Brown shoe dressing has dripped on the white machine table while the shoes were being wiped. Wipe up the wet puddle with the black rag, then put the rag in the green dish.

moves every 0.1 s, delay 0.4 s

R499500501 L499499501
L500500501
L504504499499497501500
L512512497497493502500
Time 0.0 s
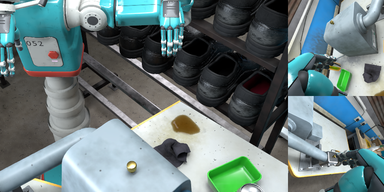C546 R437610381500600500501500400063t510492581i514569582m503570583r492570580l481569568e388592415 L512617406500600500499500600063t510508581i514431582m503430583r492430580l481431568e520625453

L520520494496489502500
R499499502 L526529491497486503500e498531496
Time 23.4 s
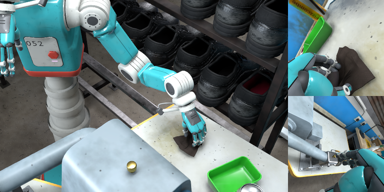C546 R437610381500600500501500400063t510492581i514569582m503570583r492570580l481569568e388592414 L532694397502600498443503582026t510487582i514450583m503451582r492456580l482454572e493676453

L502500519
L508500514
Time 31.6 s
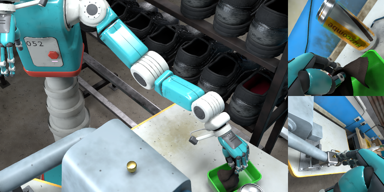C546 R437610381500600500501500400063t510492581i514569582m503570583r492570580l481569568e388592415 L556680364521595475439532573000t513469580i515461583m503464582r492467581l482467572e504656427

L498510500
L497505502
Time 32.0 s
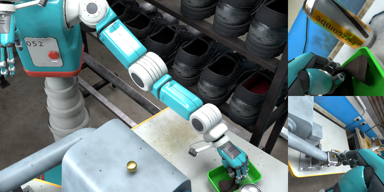C546 R437610381500600500501500400063t510492581i514569582m503570583r492570580l481569568e388592415 L557686361524593473439537570000t513469580i515461583m503464582r492467581l482467572e502655424

hold
hold
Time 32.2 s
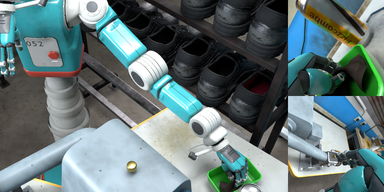C546 R437610381500600500501500400063t510492581i514569582m503570583r492570580l481569568e388592415 L557689361524593472439537570000t513469580i515461583m503464582r492467581l482467572e502652422

hold
L497498504
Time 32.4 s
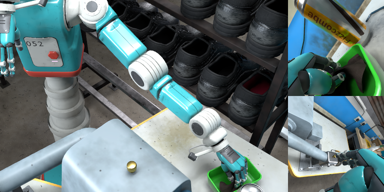C546 R437610381500600500501500400063t510492581i514569582m503570583r492570580l481569568e388592415 L557689361524593472439537570000t513469580i515461583m503464582r492467581l482467572e502652422

hold
hold
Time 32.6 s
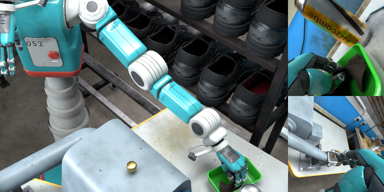C546 R437610381500600500501500400063t510492581i514569582m503570583r492570580l481569568e388592415 L557689361524593472439537570000t513469580i515461583m503464582r492467581l482467572e502652422

L497498503
hold
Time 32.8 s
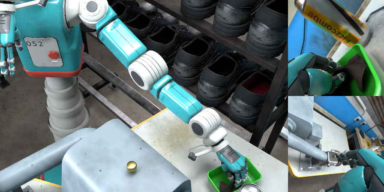C546 R437610381500600500501500400063t510492581i514569582m503570583r492570580l481569568e388592415 L557689361524593472439537570000t513469580i515461583m503464582r492467581l482467572e502652422

Li498510496
Lt498497498i498504498m500497500r499494501l498494502
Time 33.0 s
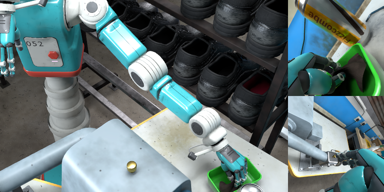C546 R437610381500600500501500400063t510492581i514569582m503570583r492570580l481569568e388592415 L557689361524593472439537570000t513469580i515461583m503464582r492467581l482467572e502653423

Lt498514502i499491500m499487501r499483501l498487502
Lt498526502i499483500m499479501r499476500l500478500
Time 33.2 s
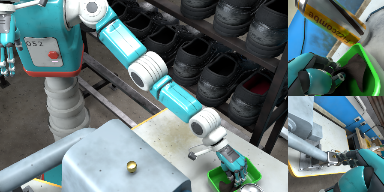C546 R437610381500600500501500400063t510492581i514569582m503570583r492570580l481569568e388592415 L557689361524593472439537570000t513469580i515461583m503464582r492467581l482467572e502653423

Lt498525502i500482500r501482499l501481498
hold
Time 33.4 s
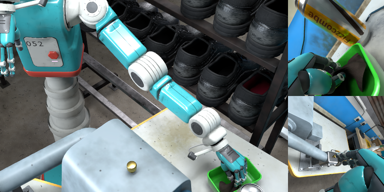C546 R437610381500600500501500400063t510492581i514569582m503570583r492570580l481569568e388592415 L557689361524593472439537570000t512469580i515461583m503464582r492467581l482466572e502653423

Li500496500r501496499l501495499
Lt500502500i500499500
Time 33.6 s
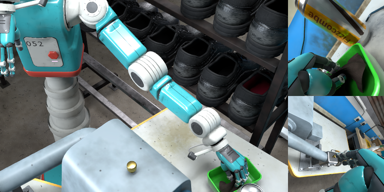C546 R437610381500600500501500400063t510492581i514569582m503570583r492570580l481569568e388592415 L557689361524593472439537570009t511476581i514456583m503456583r491456582l480457574e502653423

Lr500499500
Lt500502500i500498500
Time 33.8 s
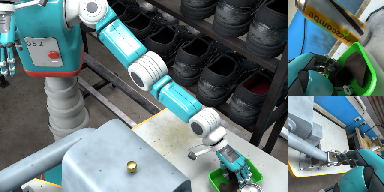C546 R437610381500600500501500400063t510492581i514569582m503570583r492570580l481569568e388592415 L557689361524593472439537570038t510493582i514444583m502444583r491444581l481444573e502653423

hold
Lt500502499
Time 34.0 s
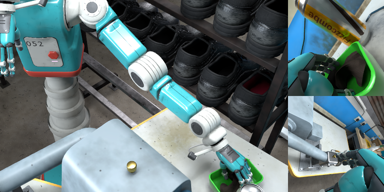C546 R437610381500600500501500400063t510492581i514569582m503570583r492570580l481569568e388592415 L557689361524593472439537570042t510495582i514443583m502443583r492442580l481441572e502653423

Li500497500
hold
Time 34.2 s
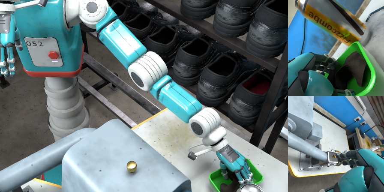C546 R437610381500600500501500400063t510492581i514569582m503570583r492570580l481569568e388592415 L557689361524593472439537570042t510495582i514443583m502443583r492441580l481441572e502653423

L497497503t500503500
L498490503t500504500
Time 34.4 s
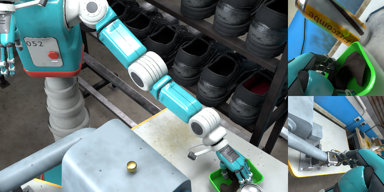C546 R437610381500600500501500400063t510492581i514569582m503570583r492570580l481569568e388592415 L557689361524593472439537570042t510495583i514443583m502443583r492441580l481441572e502653423

L498481502i500496500
L497476503
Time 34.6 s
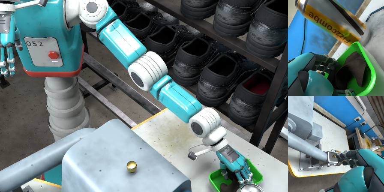C546 R437610381500600500501500400063t510492581i514569582m503570583r492570580l481569568e388592415 L557689361524593472439537570041t510494582i514444583m502443583r492441580l481441572e502653423

L497474503t500499500i500501500
L496470504
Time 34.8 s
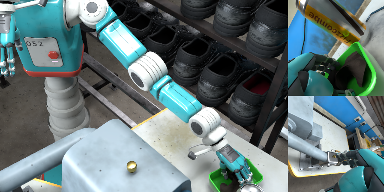C546 R437610381500600500501500400063t510492581i514569582m503570583r492570580l481569568e388592415 L557689361524593472439537570042t510495582i514443583m502443583r492441580l481441572e502653423

L495465506
L493462509
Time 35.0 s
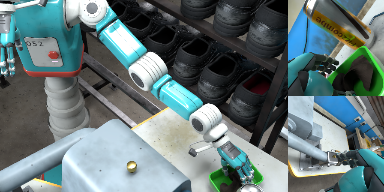C546 R437610381500600500501500400063t510492581i514569582m503570583r492570580l481569568e388592415 L557684361524593472439537570046t510498582i514440583m502443583r492441580l481441572e502654424

L492463510
L493470509
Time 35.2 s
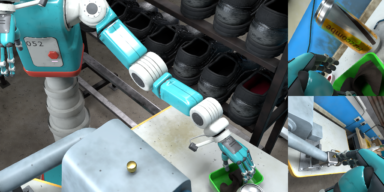C546 R437610381500600500501500400063t510492581i514569582m503570583r492570580l481569568e388592415 L556681361524593472439537570046t510498582i514440583m502443583r492441580l481441572e503655425

L495479506
L497489504
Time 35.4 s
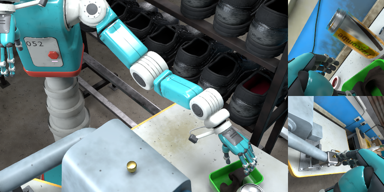C546 R437610381500600500501500400063t510492581i514569582m503570583r492570580l481569568e388592415 L556671362524593472439537570045t510497582i514442583m502443583r492441580l481441572e503656426

L498496502
hold
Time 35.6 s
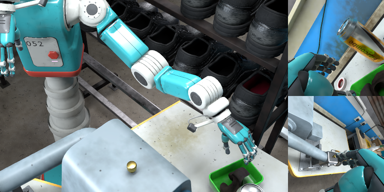C546 R437610381500600500501500400063t510492581i514569582m503570583r492570580l481569568e388592415 L554664364524593472439537570045t510497582i514442583m502443583r492441580l481441572e504656427

hold
hold
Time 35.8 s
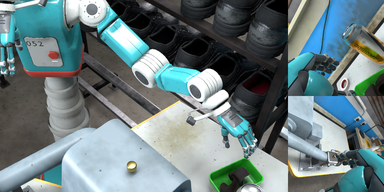C546 R437610381500600500501500400063t510492581i514569582m503570583r492570580l481569568e388592415 L553661365524593472439537570045t510497582i514442583m502443583r492441580l481441572e505655428

hold
L500500501
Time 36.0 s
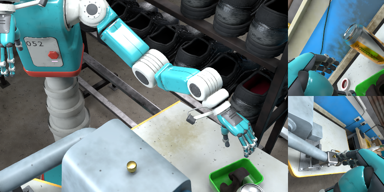C546 R437610381500600500501500400063t510492581i514569582m503570583r492570580l481569568e388592415 L553660365524593472439537570045t510497582i514442583m502443583r492441580l481441572e505655428

L500500500
hold
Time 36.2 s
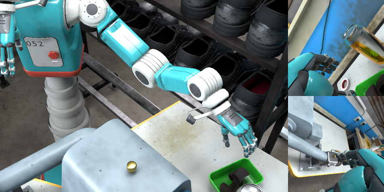C546 R437610381500600500501500400063t510492581i514569582m503570583r492570580l481569568e388592415 L553660365524593472439537570045t510497582i514442583m502443583r492441580l481441572e505655428

hold
L498499502
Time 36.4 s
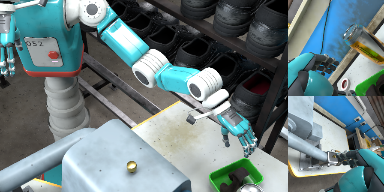C546 R437610381500600500501500400063t510492581i514569582m503570583r492570580l481569568e388592415 L553660365524593472439537570045t510497582i514442583m502443583r492441580l481441572e505655428

hold
hold
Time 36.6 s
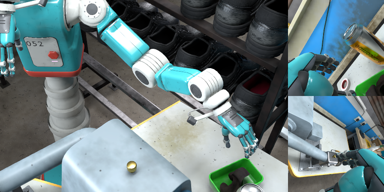C546 R437610381500600500501500400063t510492581i514569582m503570583r492570580l481569568e388592415 L554661365524593472439537570045t510497582i514442583m502443583r492441580l481441572e505655427

hold
hold
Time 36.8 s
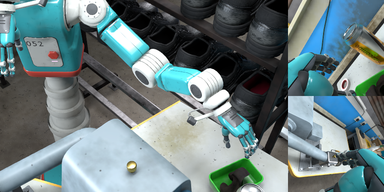C546 R437610381500600500501500400063t510492581i514569582m503570583r492570580l481569568e388592415 L554661365524593472439537570045t510497582i514442583m502443583r492441580l481441572e505655427

hold
hold
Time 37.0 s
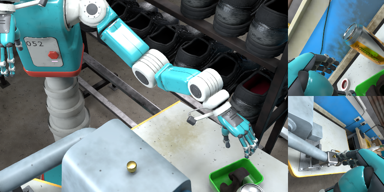C546 R437610381500600500501500400063t510492581i514569582m503570583r492570580l481569568e388592415 L554661365524593472439537570045t510497582i514442583m502443583r492441580l481441572e505655427

hold
hold
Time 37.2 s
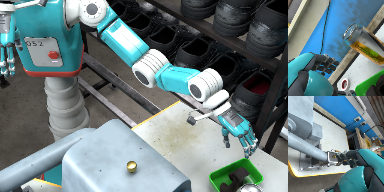C546 R437610381500600500501500400063t510492581i514569582m503570583r492570580l481569568e388592415 L554661365524593472439537570045t510497582i514442583m502443583r492441580l481441572e505655427

hold
hold
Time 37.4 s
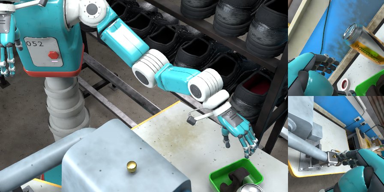C546 R437610381500600500501500400063t510492581i514569582m503570583r492570580l481569568e388592415 L554661365524593472439537570045t510497582i514442583m502443583r492441580l481441572e505655427

hold
hold
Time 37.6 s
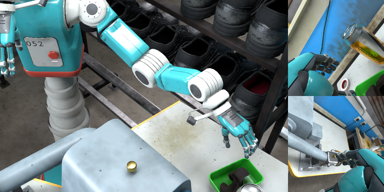C546 R437610381500600500501500400063t510492581i514569582m503570583r492570580l481569568e388592415 L554661365524593472439537570045t510497582i514442583m502443583r492441580l481441572e505655427

hold
hold
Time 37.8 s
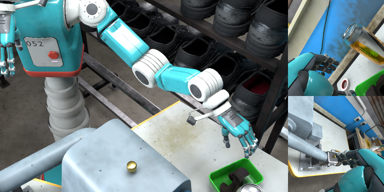C546 R437610381500600500501500400063t510492581i514569582m503570583r492570580l481569568e388592415 L554661365524593472439537570045t510497582i514442583m502443583r492441580l481441572e505655427

hold
hold
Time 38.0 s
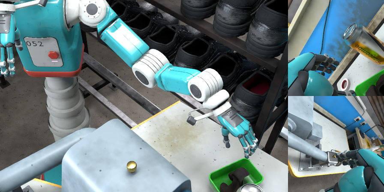C546 R437610381500600500501500400063t510492581i514569582m503570583r492570580l481569568e388592415 L554661365524593472439537570045t510497582i514442583m502443583r492441580l481441572e505655427

done
